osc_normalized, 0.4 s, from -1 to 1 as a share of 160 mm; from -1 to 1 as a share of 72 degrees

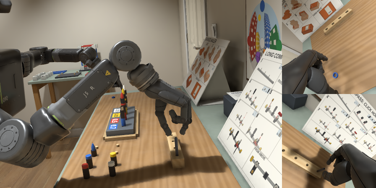R 643 -332 106, 0 0 -100, 100 0 0, 9, tips 15 30 124, 15 64 126, 7 43 74, -9 40 66, -21 39 60. L 410 424 44, 0 0 -100, -100 0 0, 70, tips 15 12 123, 16 -103 125, 6 -43 74, -9 -40 66, -21 -39 60. Base. Camera 581 -996 371, -2 97 -24, 100 0 -10

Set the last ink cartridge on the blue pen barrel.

[0.001, 0.001, -0.110, 0.000, 0.000, 0.000, 0.82, 0.000, 0.000, 0.000, 0.000, 0.000, 0.000, 0.000, 0.000, 0.000, 0.000, 0.000, 0.000, 0.000, 0.000, 0.000, 0.000, 0.000, 0.000, 0.000, 0.000, 0.000, -0.47, 0.000, 0.000, 0.000, 0.000, 0.000, 0.000, 0.000, 0.000, 0.000, 0.000, 0.000, 0.000, 0.000, 0.000, 0.000, 0.000, 0.000, 0.000]
